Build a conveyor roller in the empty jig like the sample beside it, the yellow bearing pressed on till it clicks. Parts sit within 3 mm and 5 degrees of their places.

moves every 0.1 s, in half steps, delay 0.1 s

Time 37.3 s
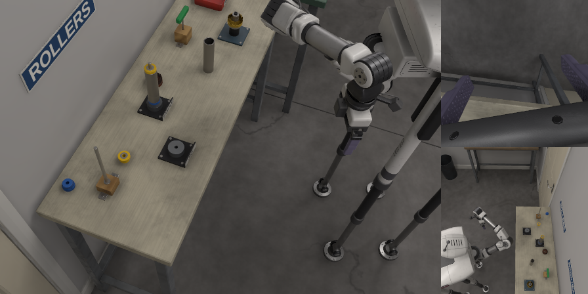C557 R588736412499600500503500400110e550706488

hold
B501502500
B502505500
B505511500
B507517500
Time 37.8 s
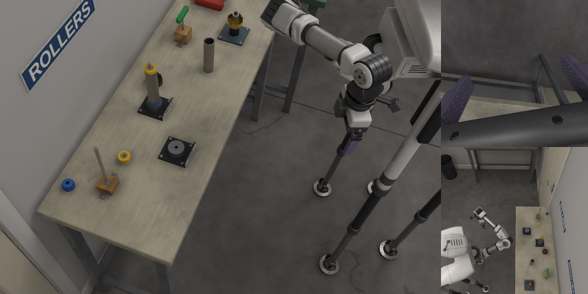C557 R588736411499600500503500400110e550706488

B510523500
B512528500
B514532500
B516536499
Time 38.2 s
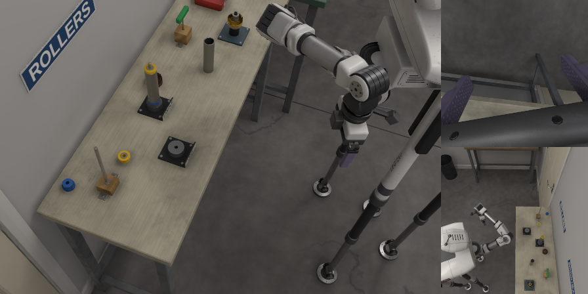C557 R584736401499600500503500400110e546706479

B517539499
B518542500
B519543500
B520544500
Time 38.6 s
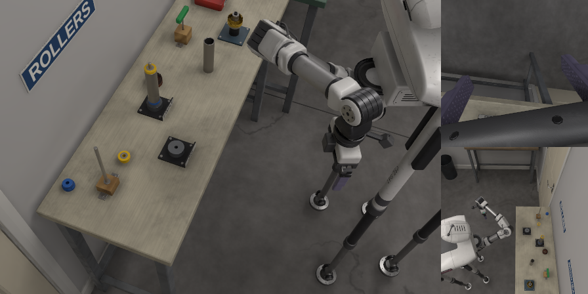C557 R577736384499600500503500400110e540706463

B520544499
B519544500
B518543500
B517540500
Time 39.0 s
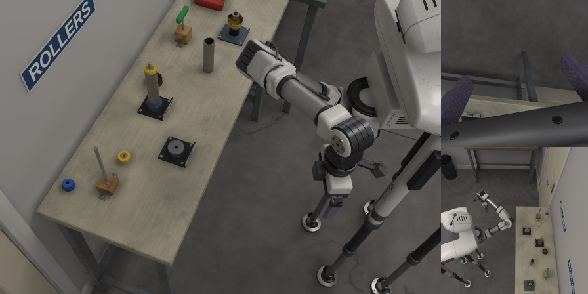C557 R569736366499600500503500400110e532706445

B516537499
B515533500
B513529500
B511525500
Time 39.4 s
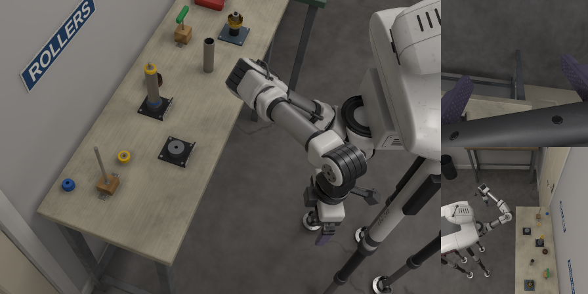C557 R563736351499600500503500400110e526706429

B508520500
B506514500
B504508500
hold
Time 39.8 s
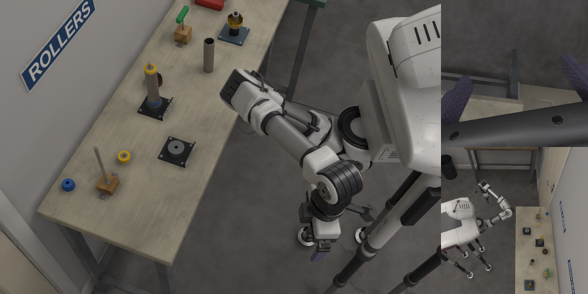C557 R560736343499600500503500400110e522706419

hold
hold
hold
hold
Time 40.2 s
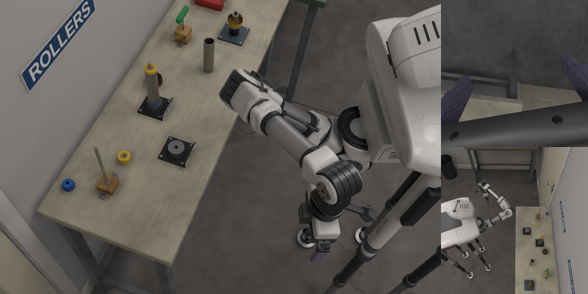C557 R560736343499600500503500400110e522706419

R486506510498510504460
R470514521496524508460
R451522533494538510460
R437528542494548514460
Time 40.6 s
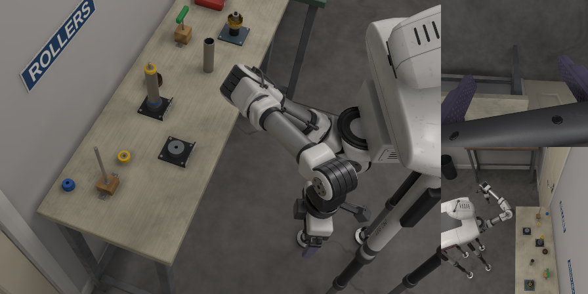C557 R556738346495600498492498400094e523706423

R429530548492554516473
R429530550490554516500
R429530552486554516500
R431530554484554516500
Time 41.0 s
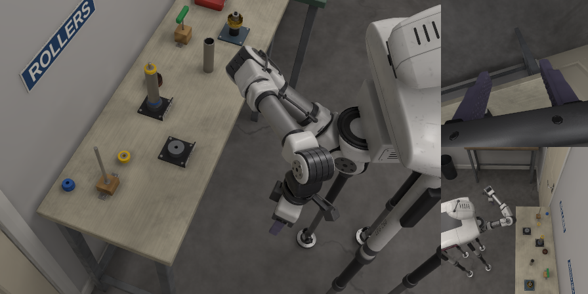C557 R542744356483599496457489411060e526708440

R431530554484554514500
R431528554482554514500
R431528554480554514500
R431528554478552515500
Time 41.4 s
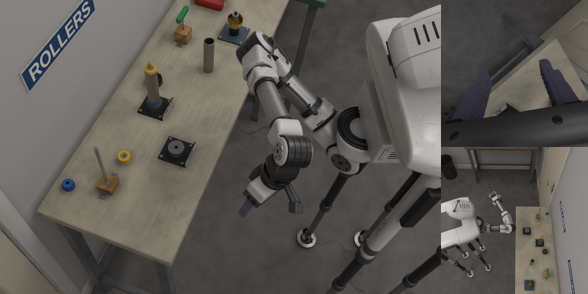C557 R526751368469595492425471440060e536713461

R431530554478552513500
R431530554476552513500
R431528554474550513500
R431528552472550513500
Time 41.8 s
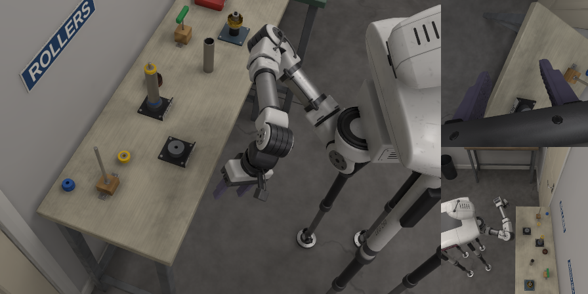C557 R511757380457590490413456477060e544720474

R429528552470550513500
R429528550470548513500
R429528550468546513500e529558539
R429528548466546511500
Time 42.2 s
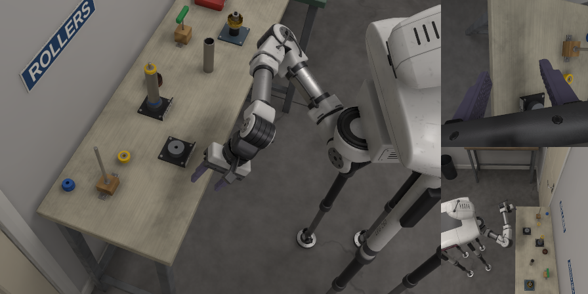C557 R499762389447584488415449512060e550726481

R427530546464544511500
R425530544462544511500
R425530542460542511500
R425530540460542509500
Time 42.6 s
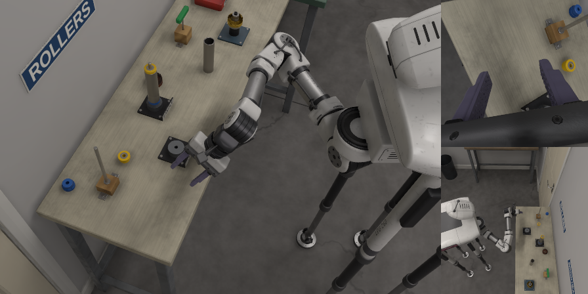C557 R482769400436575485432453555060e556743489

R423532538460540509500
R421532534458540509500
R419532530456538509500
R419532526456536509500
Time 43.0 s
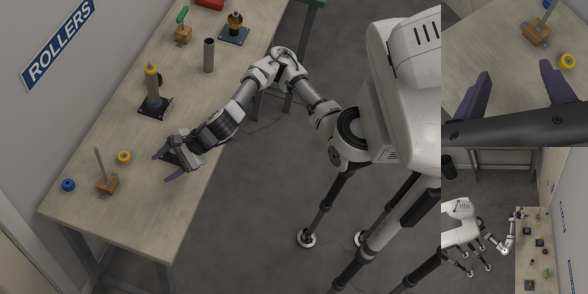C557 R466775407427566483454471584060e557760489

R420532522456534509500
R424530520458530507500
R440524515466522507500
R458516509476516505500
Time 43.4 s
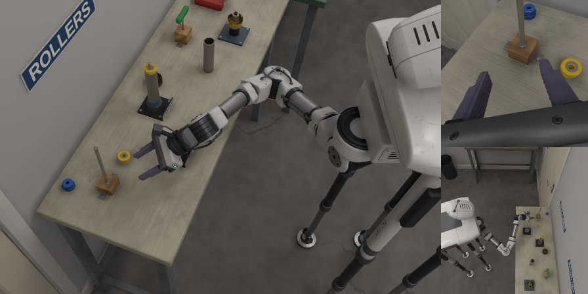C557 R452781411420558481473493596060e556773486

R480508502
hold
hold
hold
hold
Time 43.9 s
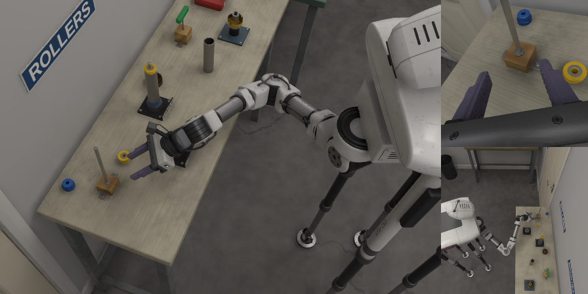C557 R448783412418555481477500597060e555779484

R484506498
R468512497
R452522495498502500500
R444524493
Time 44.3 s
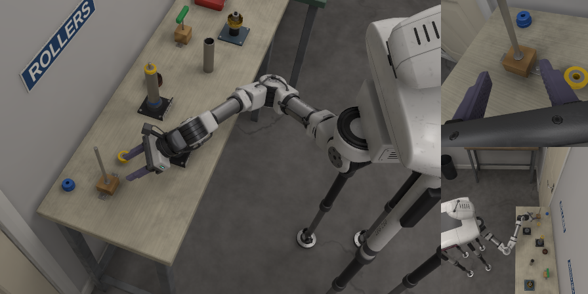C557 R444784411419555481477500597060e553779483

R442524491
R448518491
R456514493
R462510493
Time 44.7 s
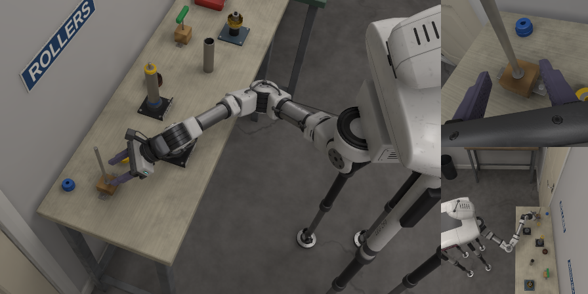C557 R431789409418555481478500598060e545780477

R466508493
R472504493500500502460
R482502496500500502460
R492502498500500500460
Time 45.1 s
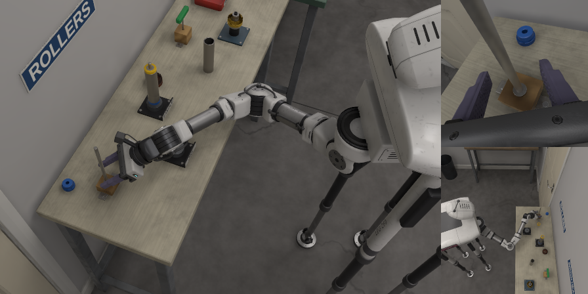C557 R426790408418554482478500598060e542780474

R498500500
hold
R500500500500500500460
R500500500500500500465
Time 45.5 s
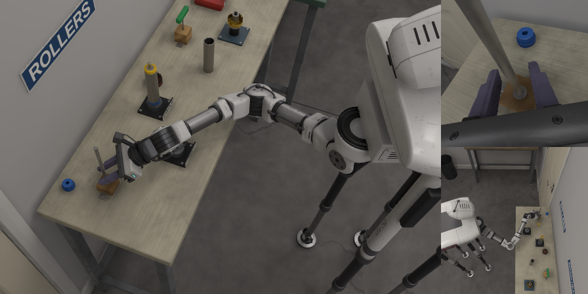C557 R425790408418555481478500598021e541780474

hold
hold
hold
hold
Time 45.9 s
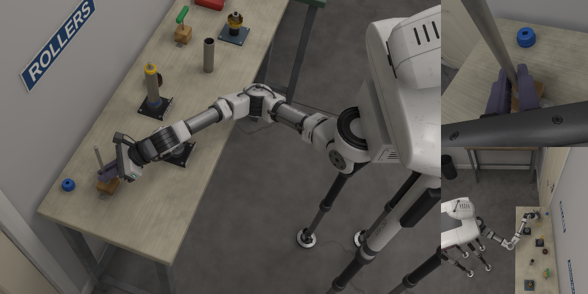C557 R425790408418555481478500598009e541780474

hold
R500480500
R502458500
R506438502e494460510
R518436506500498500500
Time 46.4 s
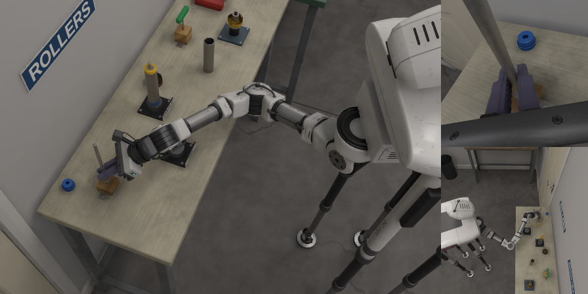C557 R425787408418555482478500598009e541777474

R546450519500496500500
R577468530500494500500
R595488540500494500500
R601502542500494500500
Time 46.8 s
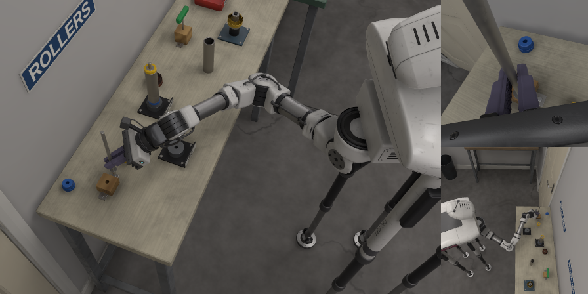C557 R434777412419554480476500597009e546773480

R601512540500494500500
R601516540500494500500e599522542
R603516540
R603514540500496498500
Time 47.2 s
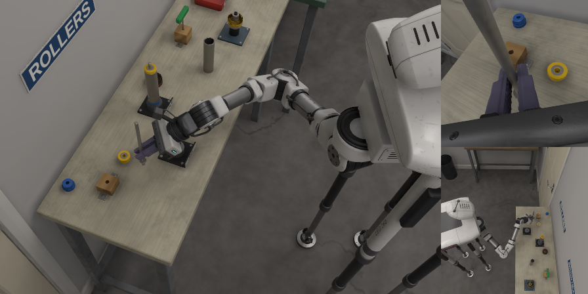C557 R457778421419554477472499596009e570779492

R599512538500496498500
R591510536500496498500
R573508526500496500500
R550506517
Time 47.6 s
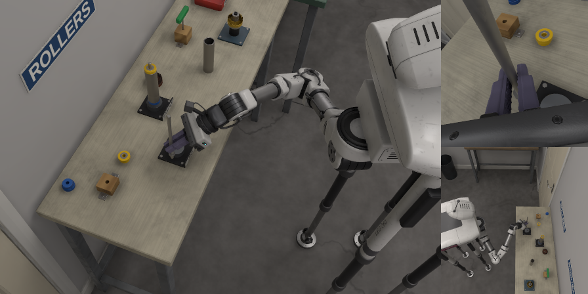C557 R477780428420555475470500595009e591783495

R526504507
hold
hold
hold
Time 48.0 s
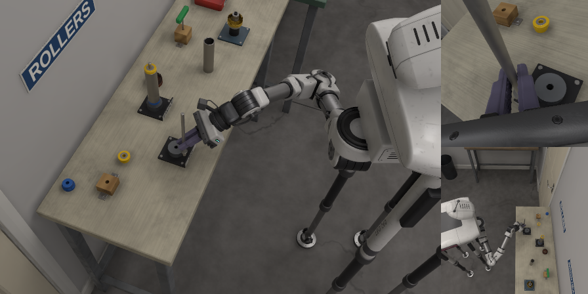C557 R482781430420555474469500595009e595784495

R494500510
R488500520
R479502531
R475504537e504490504
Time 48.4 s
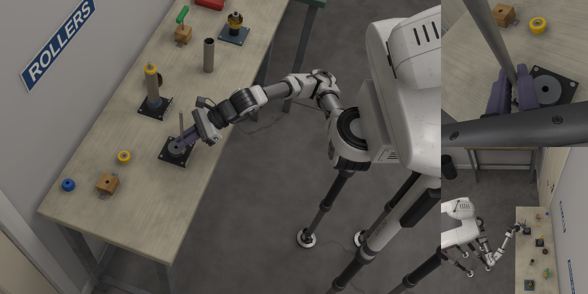C557 R480781432420555474469500595009e595784495

R475506535
R481506530
R486508520
R492512512
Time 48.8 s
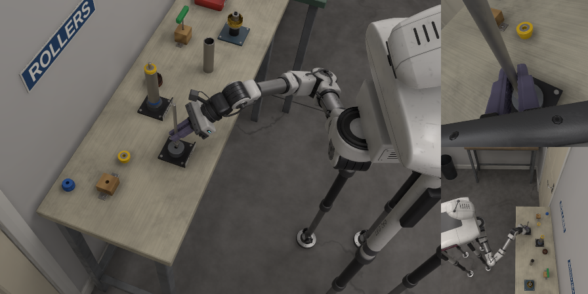C557 R475783439420555474469500595009e595783495

R496514504
R498514502
R500514500
R500516500
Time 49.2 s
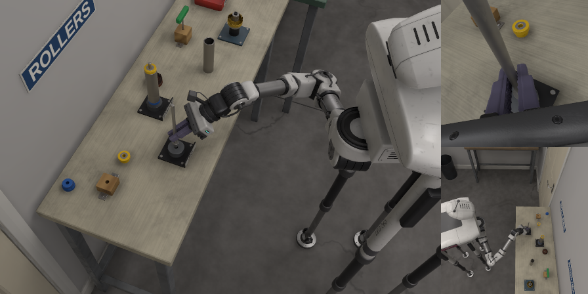C557 R475786440420555474469500595009e596785494

R500520500
R498524502
R500522502
R500518502
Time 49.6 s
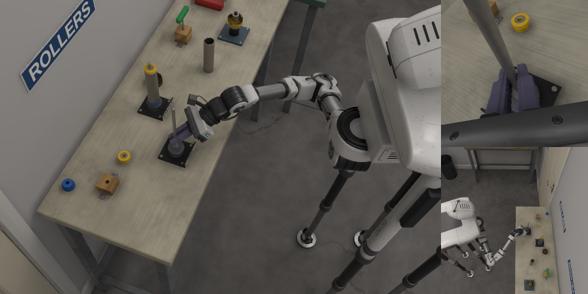C557 R475790440420555474469500595009e597787493

hold
hold
hold
R498508502500500498517
hold
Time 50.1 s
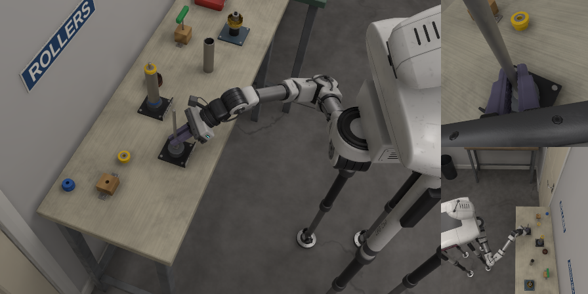C557 R475790440420554474469500595009e598788493

hold
hold
hold
hold
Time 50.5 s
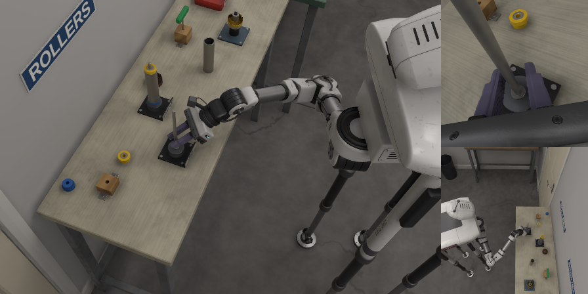C557 R474792440420555474469500595026e598788493

hold
hold
hold
hold
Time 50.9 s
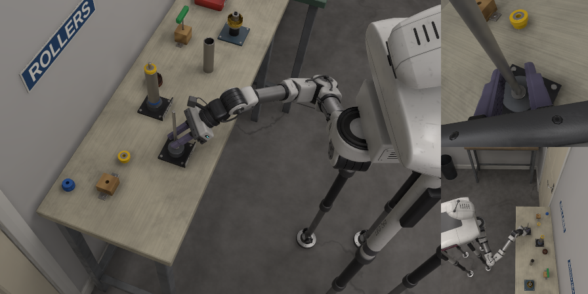C557 R475791440420555474469500595026e598788493

hold
hold
hold
hold
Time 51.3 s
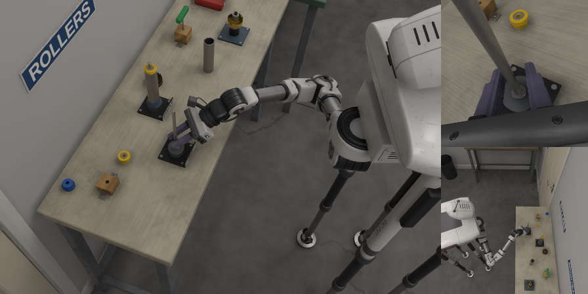C557 R475791440420555474469500595026e598788493

hold
hold
R520498508500500500538
R540492513
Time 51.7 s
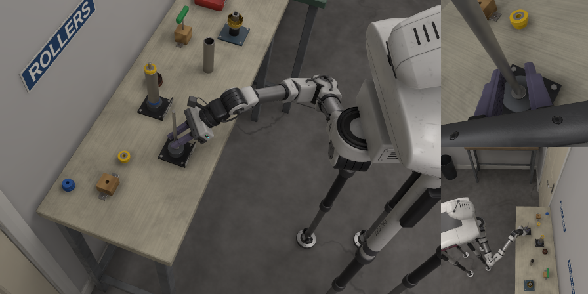C557 R475791440420555474469500595026e598788493

R552476517500502500500
R548458515500506500500
R534430511500512500500
R518404506500516498500
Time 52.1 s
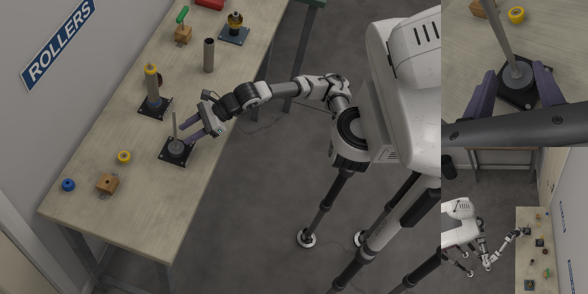C557 R485785443420554476472500596052e607787493

R510390496500518498500
R510390486500522498500
R505398466502526500500
R499408448502528498500
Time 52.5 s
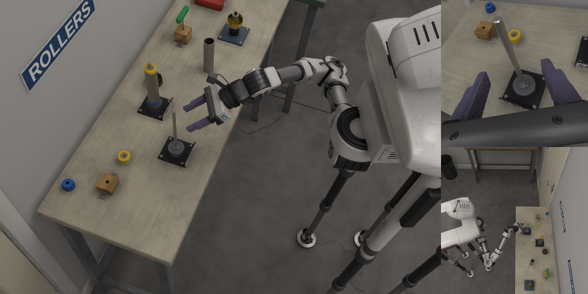C557 R487761441417556491489500599064e597767499

R484430430500532498500
R468454419500534498500
R448486417500532500500
R432512424500530500500
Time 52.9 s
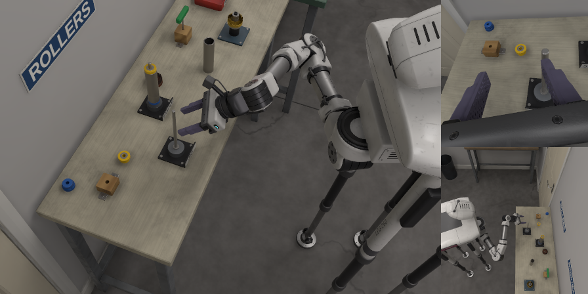C557 R481750425418556509511500599064e570744495

R422532436500526500500
R417542444500522500500
R413550454500520500500
R409554462500518498500
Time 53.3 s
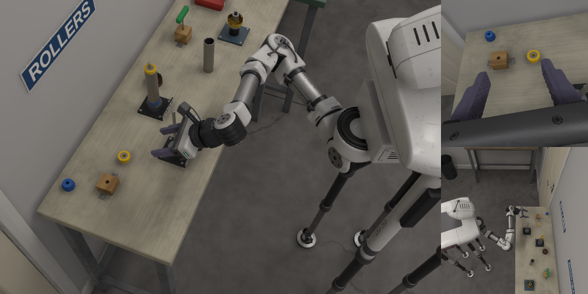C557 R466756414420556522526500597064e551739485

R407558468500516498500
R407560472498514500500
R407560478498512500500
R406562484500512500500
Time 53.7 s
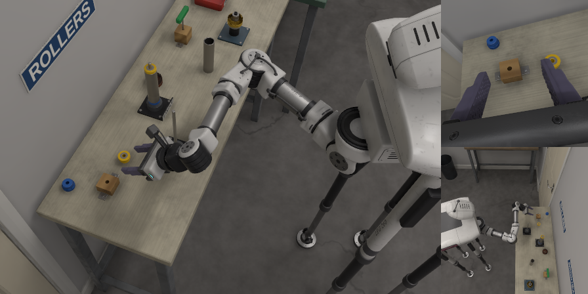C557 R447768408423557530537500593064e534741471

R404562490500510498500
R402564496500510498500
R402562500498508500500
R404562500498508500500e465528441
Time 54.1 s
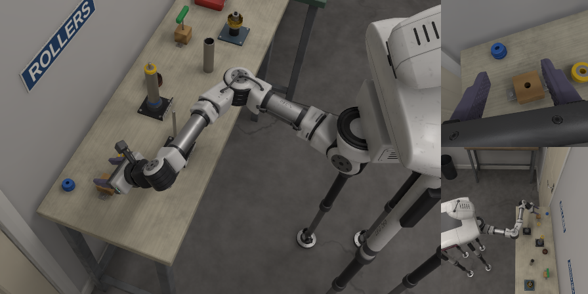C557 R428780405427557537544499590064e523747459

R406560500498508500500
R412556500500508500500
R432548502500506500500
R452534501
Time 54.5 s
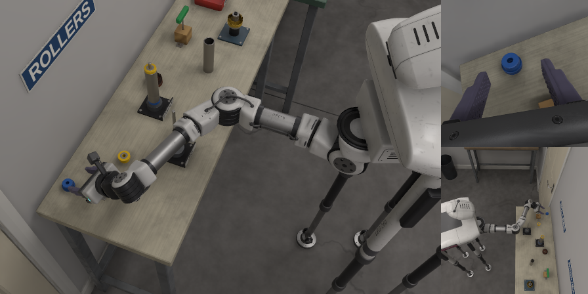C557 R409790405429557541550500587064e516752445

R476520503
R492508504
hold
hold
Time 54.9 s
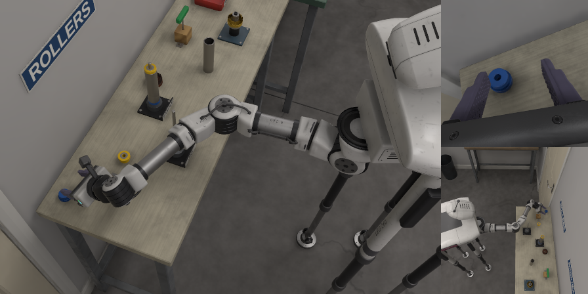C557 R405794405429557541550500586064e514755440

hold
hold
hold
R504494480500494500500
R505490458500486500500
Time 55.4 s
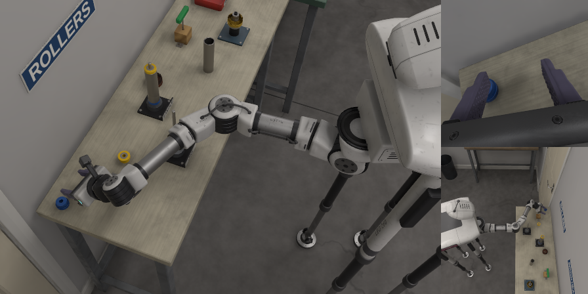C557 R405794405429557541550500586064e514755440

R503490442500478500500
R499496440500476500500
R493504454500478500500
R491510472500484500500
